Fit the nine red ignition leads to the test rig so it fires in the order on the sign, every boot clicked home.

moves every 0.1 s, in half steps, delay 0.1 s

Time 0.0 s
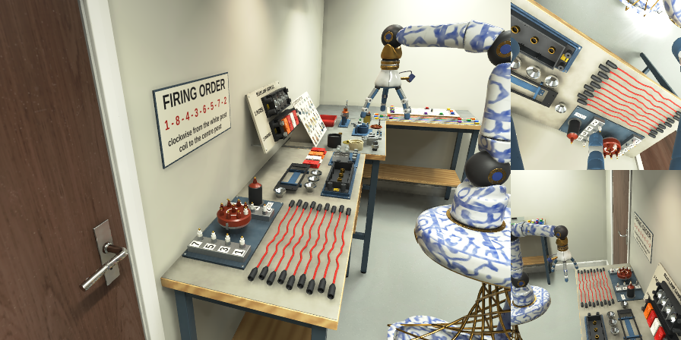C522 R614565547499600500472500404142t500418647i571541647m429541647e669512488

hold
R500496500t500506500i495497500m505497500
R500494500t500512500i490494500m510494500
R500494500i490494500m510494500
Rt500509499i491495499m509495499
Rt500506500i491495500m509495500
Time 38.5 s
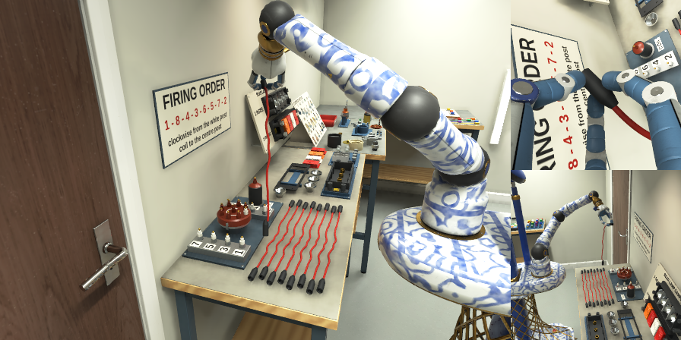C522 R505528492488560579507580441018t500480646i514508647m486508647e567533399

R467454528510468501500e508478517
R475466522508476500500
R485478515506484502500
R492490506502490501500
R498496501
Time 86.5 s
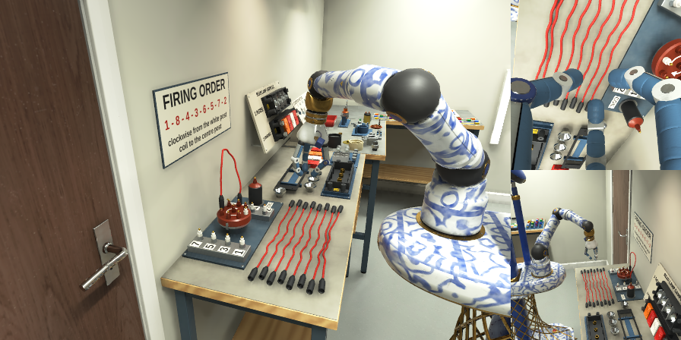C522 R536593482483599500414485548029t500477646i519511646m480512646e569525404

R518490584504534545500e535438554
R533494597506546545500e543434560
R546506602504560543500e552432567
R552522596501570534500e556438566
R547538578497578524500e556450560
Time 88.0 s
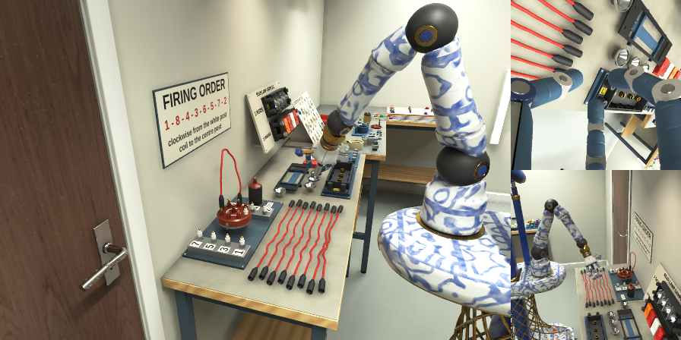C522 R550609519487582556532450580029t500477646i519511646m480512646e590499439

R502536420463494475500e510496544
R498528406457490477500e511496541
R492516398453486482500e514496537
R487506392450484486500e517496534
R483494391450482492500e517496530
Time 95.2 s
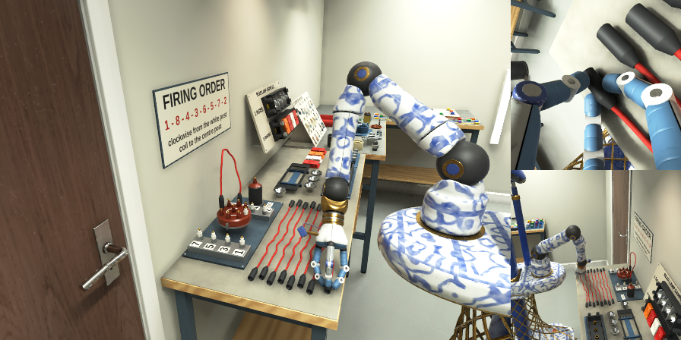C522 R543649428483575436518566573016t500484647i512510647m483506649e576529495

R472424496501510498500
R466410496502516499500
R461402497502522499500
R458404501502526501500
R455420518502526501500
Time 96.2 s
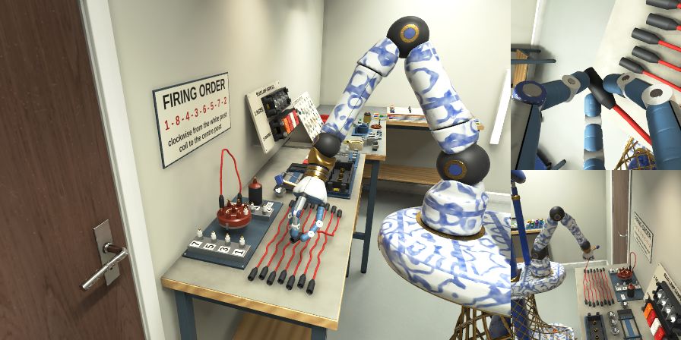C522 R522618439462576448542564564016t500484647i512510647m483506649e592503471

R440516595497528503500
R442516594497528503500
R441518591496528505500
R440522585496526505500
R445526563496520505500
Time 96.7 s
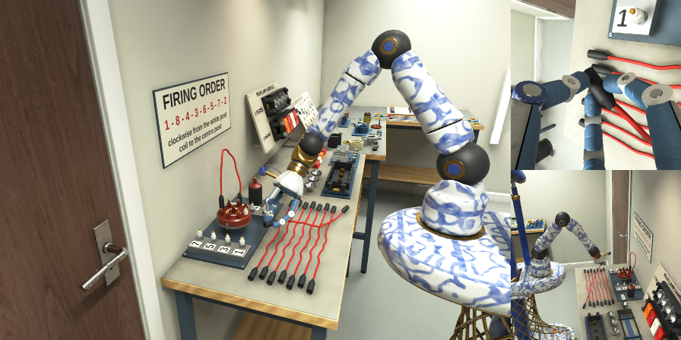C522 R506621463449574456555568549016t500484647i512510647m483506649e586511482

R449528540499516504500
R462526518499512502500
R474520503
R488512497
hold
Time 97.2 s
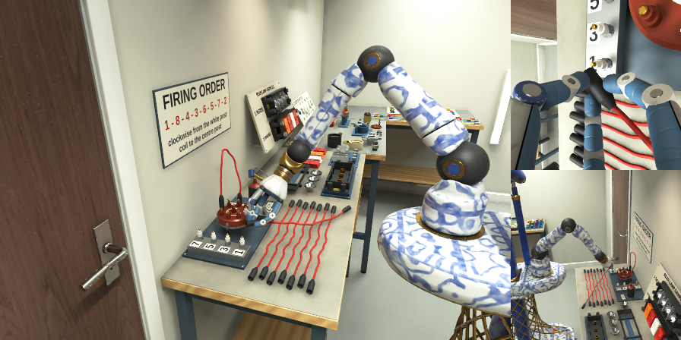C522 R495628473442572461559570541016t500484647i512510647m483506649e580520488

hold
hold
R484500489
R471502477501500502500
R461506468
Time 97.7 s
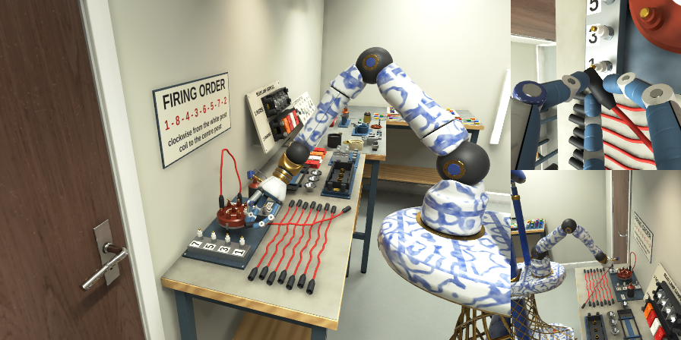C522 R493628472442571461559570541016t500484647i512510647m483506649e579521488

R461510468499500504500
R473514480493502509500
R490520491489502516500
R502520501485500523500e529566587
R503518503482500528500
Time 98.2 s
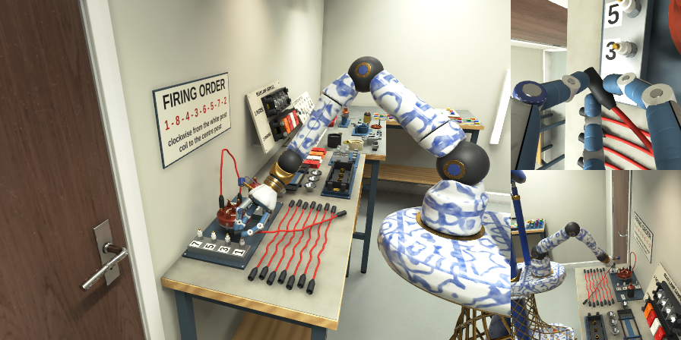C522 R486631466437566459554575538016t500484647i512510647m483506649e576528493

R503514503482500526500
R503514503485502523500
hold
R502506501496500505500
Rt500501499i504498500
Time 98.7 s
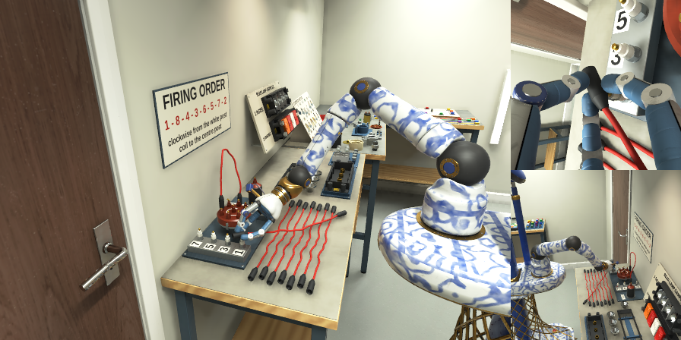C522 R486634466426547452539588528015t500484647i511509647m483503649e582543508

Ri507497500
R499504502i508497500
R499504502
R500506500i501500500
Rt500502499i496502500
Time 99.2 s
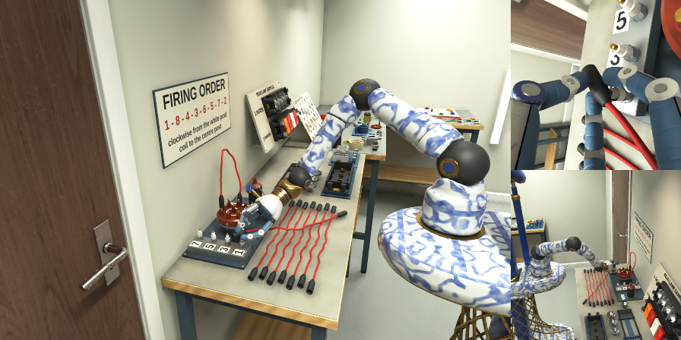C522 R486635466426547452538588528016t500484647i519505647m488505648e582543509

hold
hold
R500498500
R500486500
R500472500
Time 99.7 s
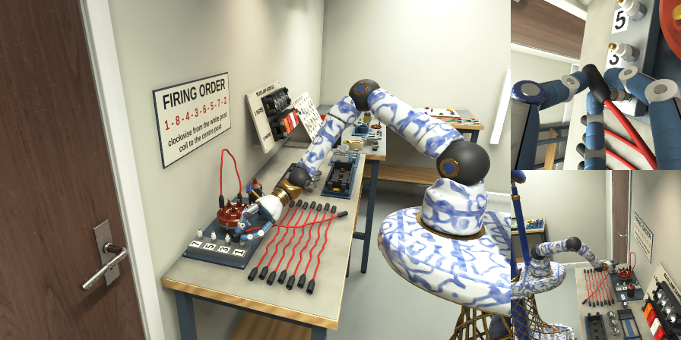C522 R486635466426547452538588528015t500484647i517507647m489505648e582544509

R500476500t500500501i495500499
Ri492499498
Ri489498497
Ri487497496
Ri487495495
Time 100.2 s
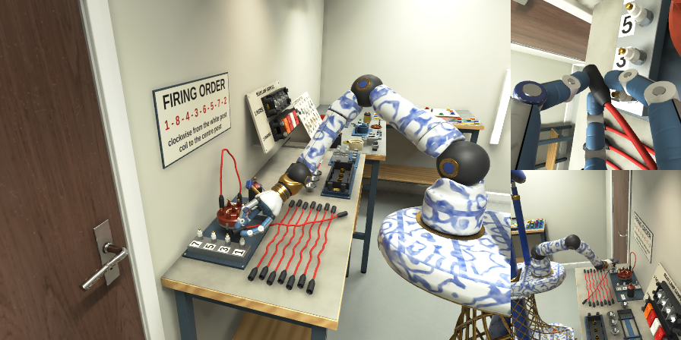C522 R486631466426547452538588528015t500484647i515509647m488506648e583540508

R501498498504500495500t500502499i488494494
R501496496509498484500
R502498494515498477500
R500504494518498474500
R499510496
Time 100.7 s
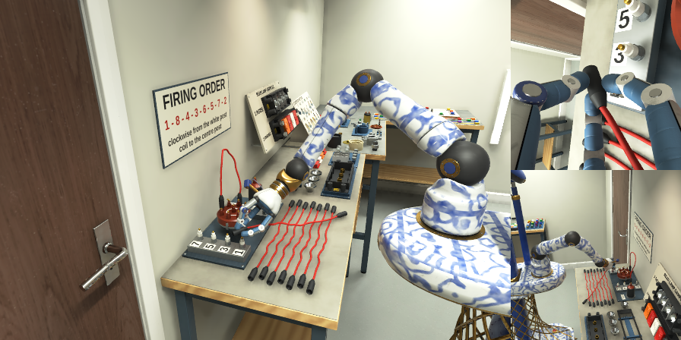C522 R486631465431556454546583533014t500484647i511509647m485505649e581535503

R500514500497500503500
R503516503486500519500
R504516507484500527500
R503512503488502521500
hold
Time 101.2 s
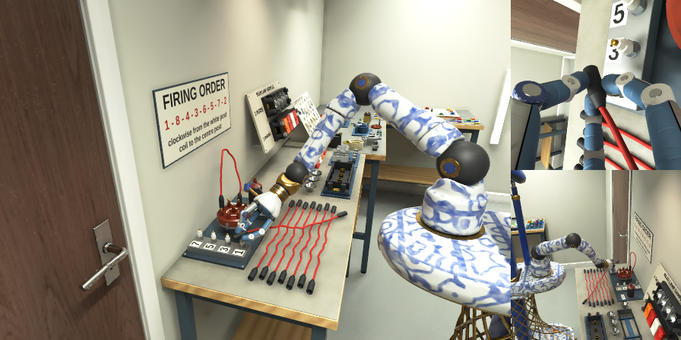C522 R487635465429552452542585531014t500484647i511508646m485505649e582541507

R500502500497500503500t500502499i505500501
Rt500504497i508502501
R500500500t500505496i510502501
Rt500507496i507502501
Rt500507497i499500501
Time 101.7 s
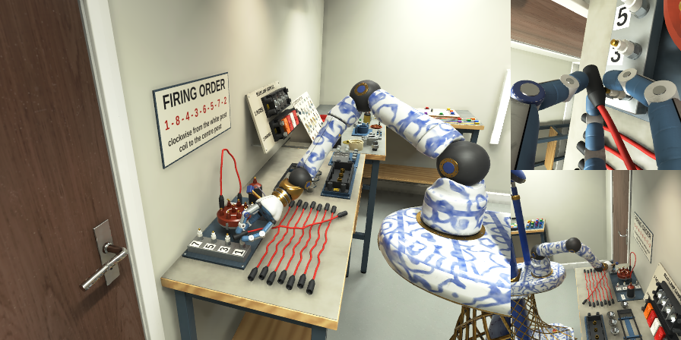C522 R487635465427547451538588528016t500484646i517508647m487506648e583545510

Rt500508498i495499500
Rt500498501i493498499
Ri493497499
Ri494497499
Rt500501500i498500500m505498498
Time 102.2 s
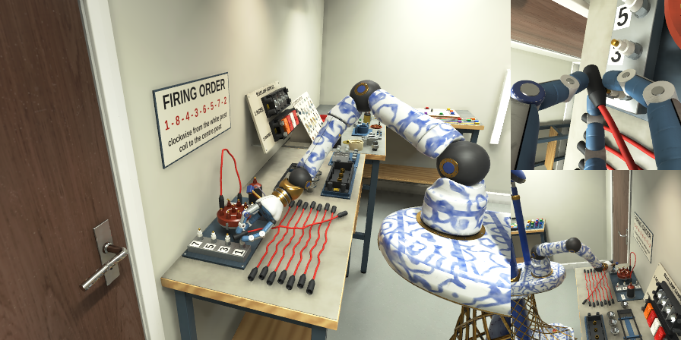C522 R487635465427547451538588528015t500483647i514507647m488506648e583545510

Rt500513494i486493491m518491489
Rt500522488i476487482m529485479
R500496500t500523487i473485479m531484477
R500488500m529485478
R502472501505500497500
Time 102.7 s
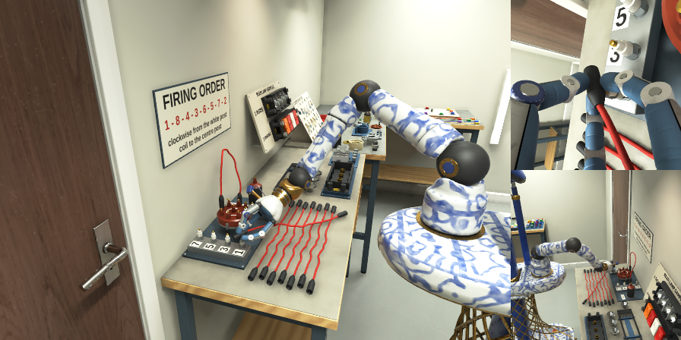C522 R487635465427547451538588528011t500485646i512506646m489505647e583544510

R503452497510498494500
R509428492520496489500
R516410488530494482500
R526396482540492476500t500523486i471483477m532483474
R531392478545488473500t500526484i468481473m535482470
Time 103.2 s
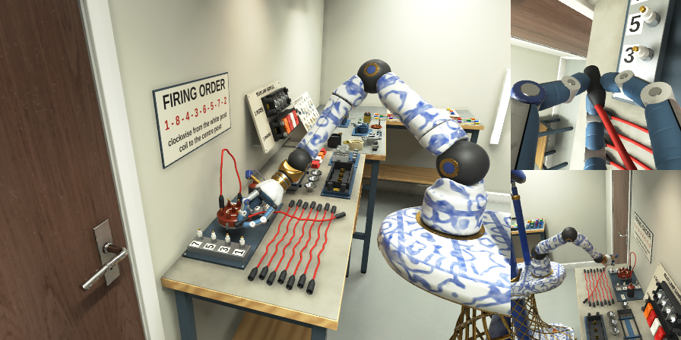C522 R489622465432559457544581540010t500485646i512506646m489505647e586525498

R530392475548488470500t500528481i466480468m537480465
R525398478547486468500
R508416488547486468500m537480466
R481450501545486465500
R446486514545486465500
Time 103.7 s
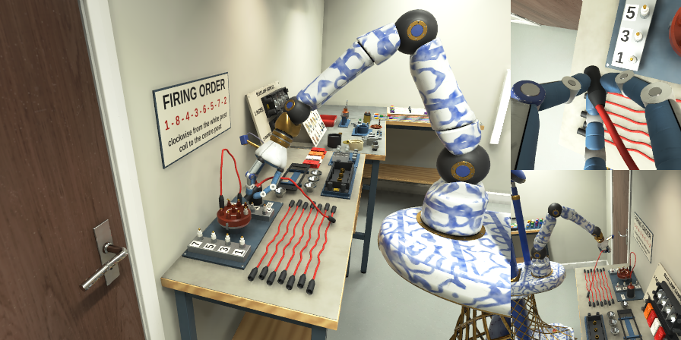C522 R496596460453586479553546571010t500486645i512507646m490505647e591500457

R418520525546484463500
R402542530544484463500
R397552533542484462500
R406560530539484465500
R424572526533486470500
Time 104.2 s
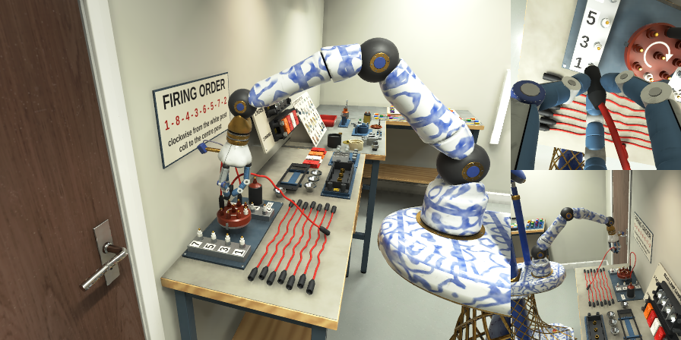C522 R477600467484598510550499587010t500486645i512507646m490505647e563518448

R447584525525490478500t500526483m538481465
R472592519514494487500
R490582514508496494500
R497560510
R498536506t500524486i468479471m537482468
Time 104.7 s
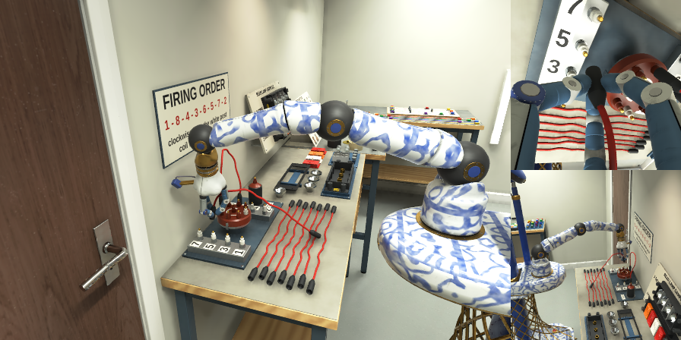C522 R465620473500596527541475588009t500487644i512507646m489504647e545549447

R501516504t500519490i474482479m531486476
Rt500518491i475483480m530487478
Rt500519489i474485480m529485477
hold
hold
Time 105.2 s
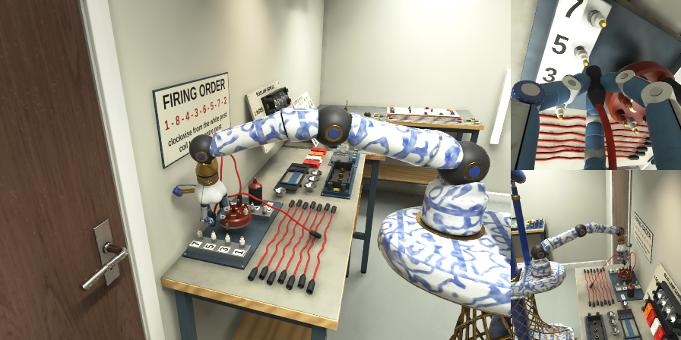C522 R465625474499596528540475588010t500486645i512507646m490504647e544551447

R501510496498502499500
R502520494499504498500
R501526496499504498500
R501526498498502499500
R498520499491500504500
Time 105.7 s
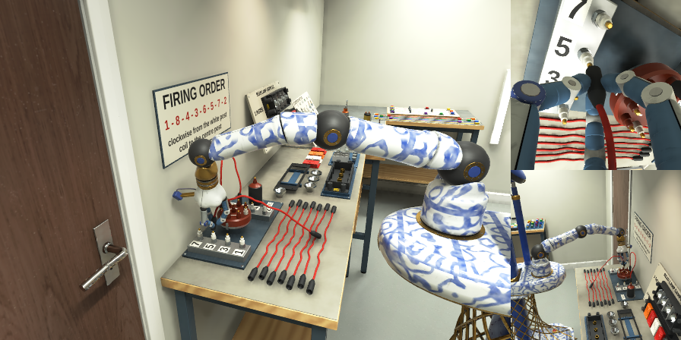C522 R465628473501596527542475587010t500486645i512507646m489504647e543554447

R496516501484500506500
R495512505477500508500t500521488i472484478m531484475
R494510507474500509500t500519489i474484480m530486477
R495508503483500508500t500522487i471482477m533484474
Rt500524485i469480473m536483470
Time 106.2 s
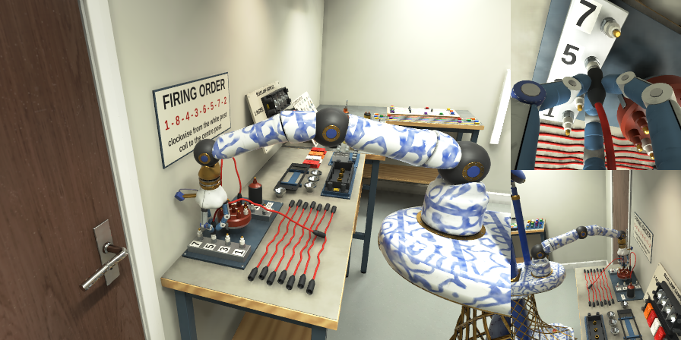C522 R464632473496599513543490590010t500486645i511509646m489503647e544553453

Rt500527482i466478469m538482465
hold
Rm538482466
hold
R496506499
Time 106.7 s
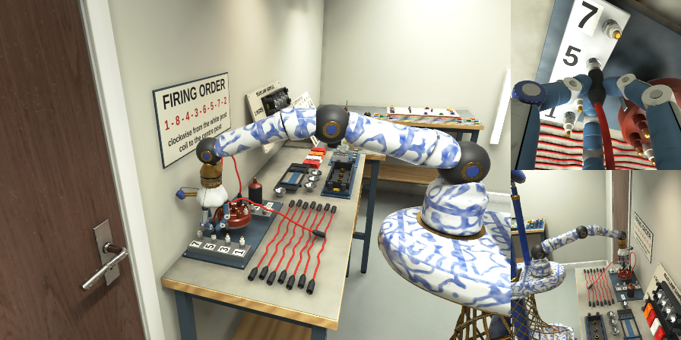C522 R464632473495599511543493590009t500487644i509510645m488501646e544552454

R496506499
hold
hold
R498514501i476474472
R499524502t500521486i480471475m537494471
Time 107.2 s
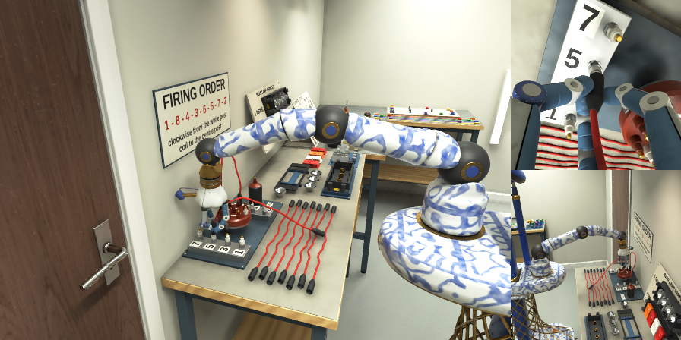C522 R463632473494599510543493590010t500491642i497516642m489491643e544552454

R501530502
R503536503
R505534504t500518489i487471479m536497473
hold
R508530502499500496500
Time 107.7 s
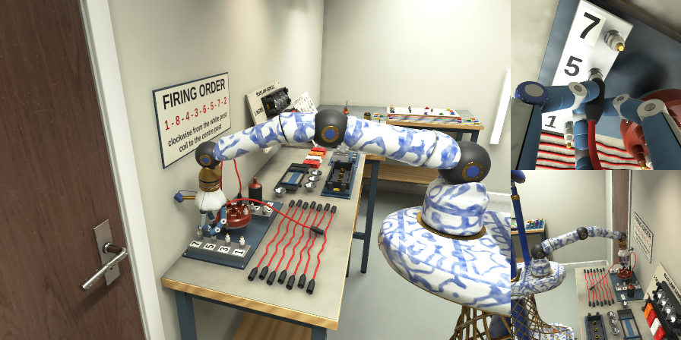C522 R462634473493599511543494590011t500495639i490517638m491487641e544554454

hold
hold
R509528505
Rt500518490i489470482m537497473
Ri488471482m536495473
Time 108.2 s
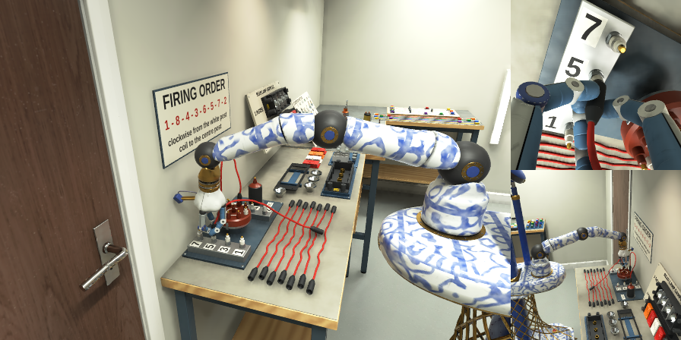C522 R461635473493599510542494590012t500495639i488518636m491487641e544555454

Rt500514493i493474488m531498480
Rt500499501i509483500m513508494
Rt500484506i526494508m493519503
Rt500480507i532497510m487523505
Rt500478508i535497510m485526505
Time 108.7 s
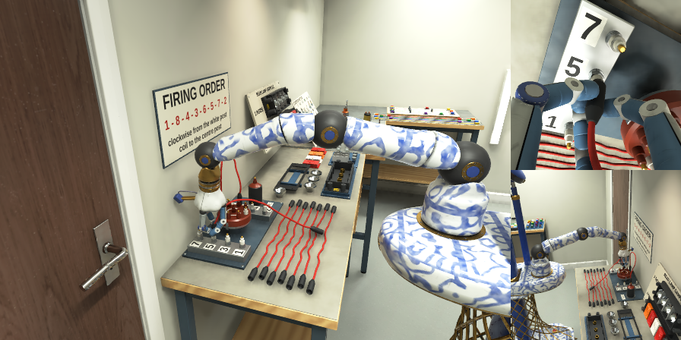C522 R462635473493599510543494590012t500494639i492518637m489488641e544555454

Rt500489503i526498505m485522504
Rt500498501i509498502m495510501
Rt500502500i499498500m501502500
Ri494498500m504497500
Ri495499499
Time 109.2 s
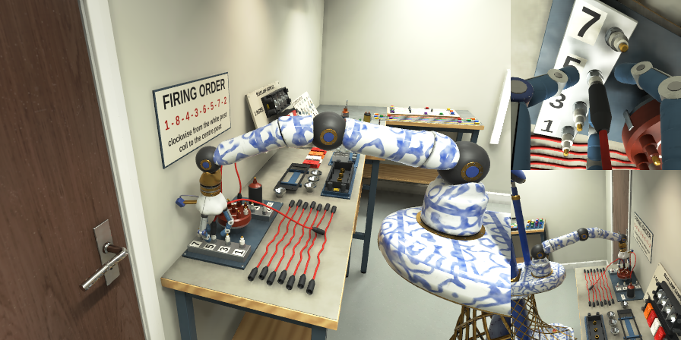C522 R463638474495599510543493590040t500474647i526513647m475516647e543556454

Rm502498500
hold
Rt500501500i499500500m501499500
R501494502t500503499i497498499m503498499
R503486505t500501500i499500500m501499500
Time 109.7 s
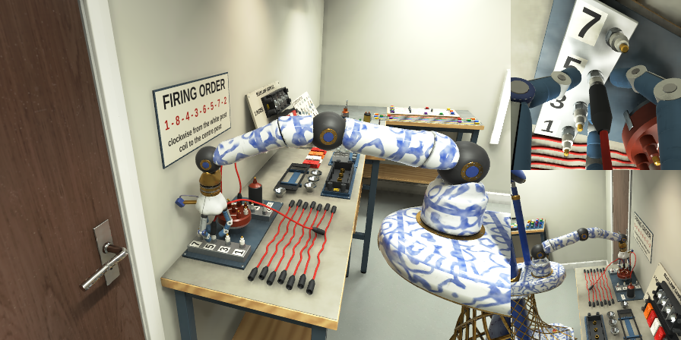C522 R463638473495599510543493590033t500476647i521512646m479512646e543556454

R504482507
R504480507
R501480504
R499480502
R500480500
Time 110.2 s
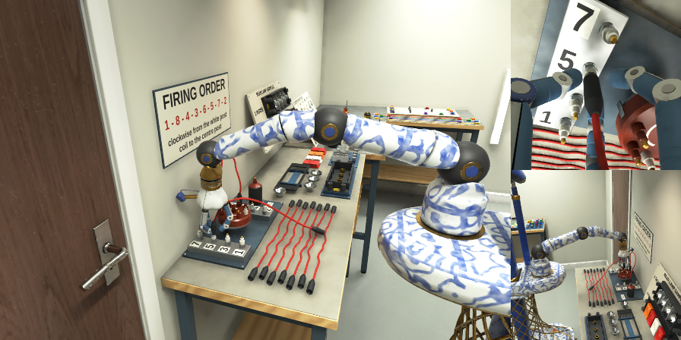C522 R463634475495599510543493590030t500477647i520512646m480512646e544553455

R500480500
R500486500
R500494500
hold
hold
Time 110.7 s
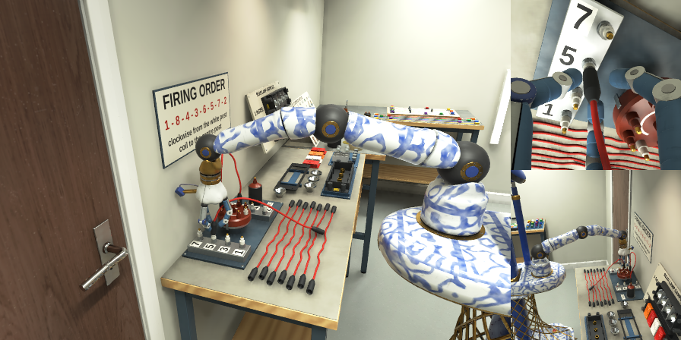C522 R463630475495599510543493590030t500477647i520512646m480512646e545552455

hold
R502500499t500505500i496498500m504498500
R504500499
R504500499t500505500m504498500
R504500499t500505500i496497500m504498500
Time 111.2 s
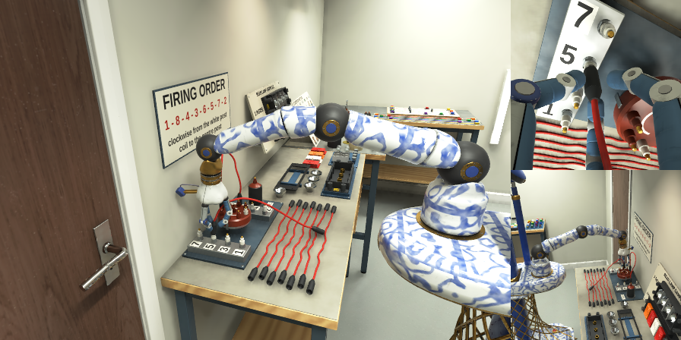C522 R464630475495599510543493590023t500481647i517510646m482510646e545551454

Rt500505500i496497500m504498500
Rt500505500m504498500
Rt500500499i496498500m504497500
R500500500t500499500i496498500m500499500
Ri498499500
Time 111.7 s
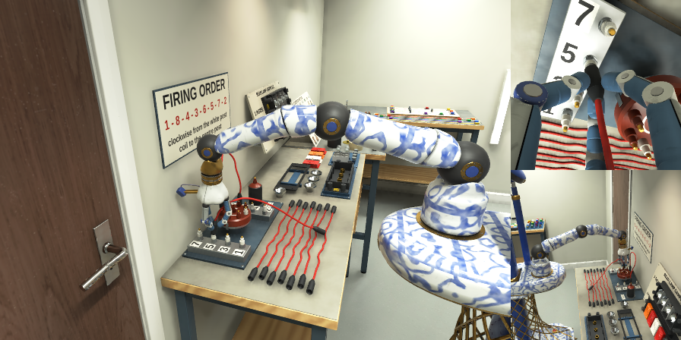C522 R464630474495599510543493590015t500484647i513507647m486508647e545550454

Rt500513494i486492491m515491491
Rt500524487i474485480m528484480
R499502498t500524487i474485480m528484480
R495502496i475486481
R493504496
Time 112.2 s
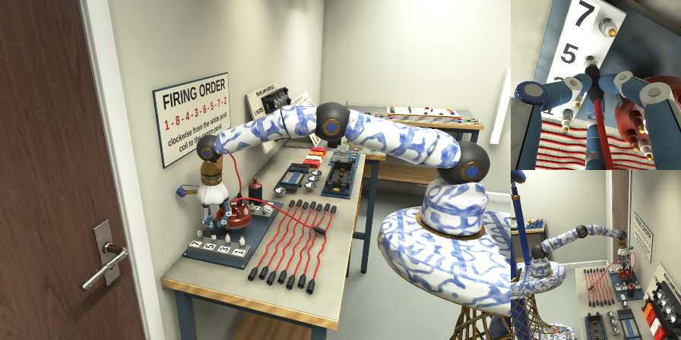C522 R464630474495599510543493590010t500487646i511506646m487508646e545550454

Rt500522486i474485479m528483478
Rt500525484i471483475m531481474
R496504499t500527482i468481472m534479471
Rt500528480i467480469m535479469
hold
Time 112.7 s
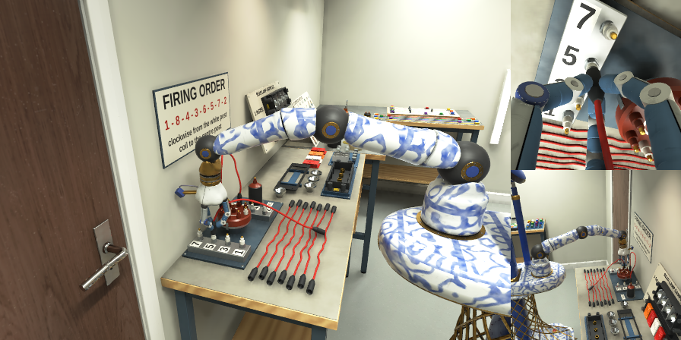C522 R463630474495599510543493590010t500488646i510506645m488508646e544552454

hold
hold
R496514499
R494524498
R494532498
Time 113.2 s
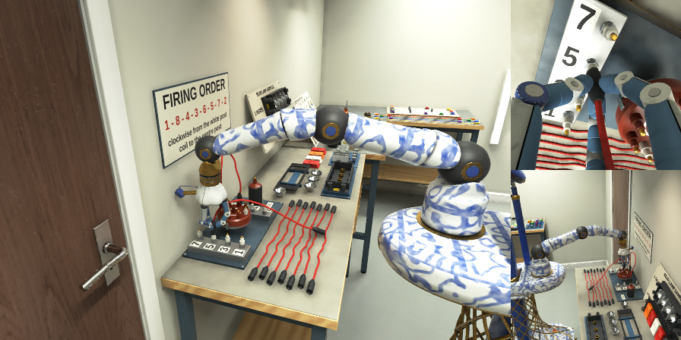C522 R463631474495599510543493590009t500488645i510506645m488509645e544553454

R496540499500498500500
hold
R498530501
R498530501i466481470m533478472
hold
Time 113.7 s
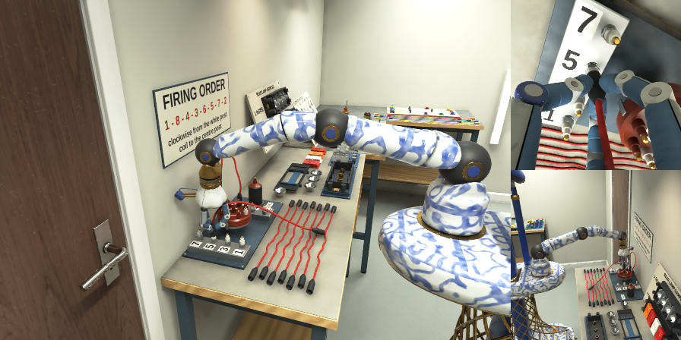C522 R463632474494599511542492590009t500488645i511506645m489509644e544554454

Rt500527482i467481471m533479473
R498516499t500523485i471483477m529481478
R500498500t500520488i474485481m525483482
R499492502t500518490i476487484m523484485
Rt500517491i478488485m521486486
